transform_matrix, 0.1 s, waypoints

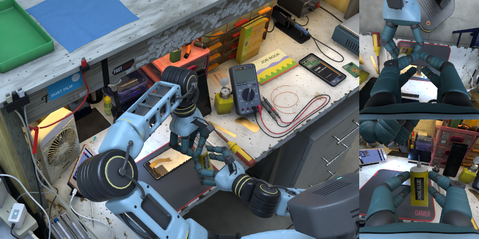R 415 239 109, 66 71 -25, 75 -65 13, 31, tips 19 -23 131, 19 24 131, -19 26 131, -19 -26 131. L 385 277 187, -14 -20 -97, -78 62 -2, 0, tips 19 7 130, 19 -6 130, -19 -13 131, -19 14 131. Camera -345 278 1158, 65 3 -76, 10 -99 4
right matrix: 0.066 0.746 0.663 0.415 0.271 -0.652 0.708 0.239 0.960 0.133 -0.245 0.109; gripper: 0.031; thumb: 0.019 -0.023 0.131; index: 0.019 0.024 0.131; middle: -0.019 0.026 0.131; ring: -0.019 -0.026 0.131
left matrix: -0.610 -0.780 -0.139 0.385 -0.754 0.625 -0.202 0.277 0.245 -0.018 -0.969 0.187; gripper: 0.000; thumb: 0.019 0.007 0.130; index: 0.019 -0.006 0.130; middle: -0.019 -0.013 0.131; ring: -0.019 0.014 0.131

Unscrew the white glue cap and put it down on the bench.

right matrix: -0.004 0.774 0.633 0.412 0.444 -0.566 0.695 0.244 0.896 0.284 -0.342 0.104; gripper: 0.015; thumb: 0.019 -0.020 0.130; index: 0.019 0.020 0.130; middle: -0.019 0.022 0.130; ring: -0.019 -0.021 0.130
left matrix: -0.606 -0.779 -0.160 0.360 -0.744 0.627 -0.231 0.309 0.280 -0.021 -0.960 0.175; thumb: 0.019 0.004 0.130; index: 0.019 -0.002 0.129; middle: -0.019 -0.006 0.129; ring: -0.019 0.007 0.129
